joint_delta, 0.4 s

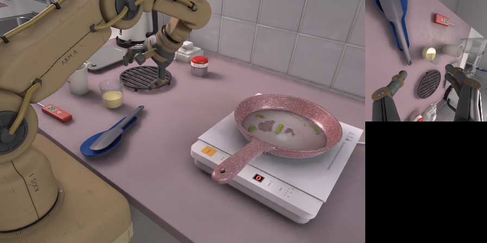R joints -1 55 57 13 93 -139, 450 157 136, -10 64 -76, -15 75 64, 70, tips 0 -43 122, 10 41 123, -10 42 123. Torso joints 513. Camera -20 -359 451, 65 52 -55, 64 -77 3

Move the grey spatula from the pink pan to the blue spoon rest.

done
